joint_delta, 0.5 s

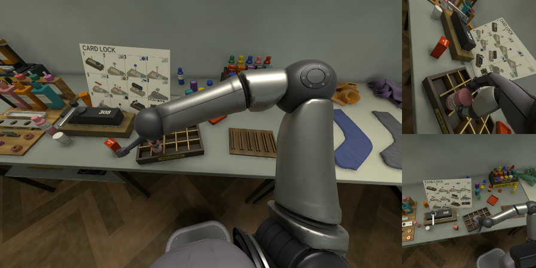R joints 127 21 70 117 -100 -62 84, 432 83 98, 0 0 -100, 96 29 0, 29, tips 12 17 104, 20 58 106, 6 58 105, -9 36 47. Torso joints 626. Base. Head -13 52. Camera 124 -17 492, 61 -14 -78, -22 -98 0

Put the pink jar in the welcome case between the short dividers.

R478491468521426516591485t503515497i499489497m500496499r500500500 B500500500
